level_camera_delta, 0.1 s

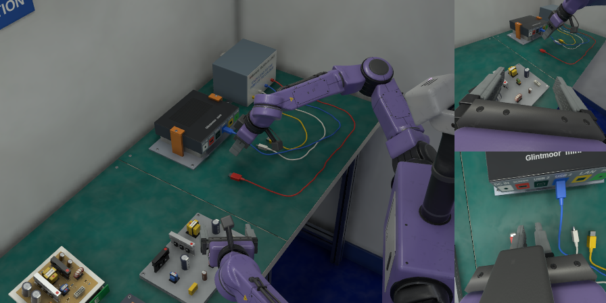R 2 1163 1320, -40 89 23, 49 0 87, 21. L -29 1064 913, -13 39 91, 99 11 10, 94. Base. Camera 2084, -2 67 75, 100 2 0

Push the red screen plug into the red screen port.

R505522452500494500500 L500500500 B500500500
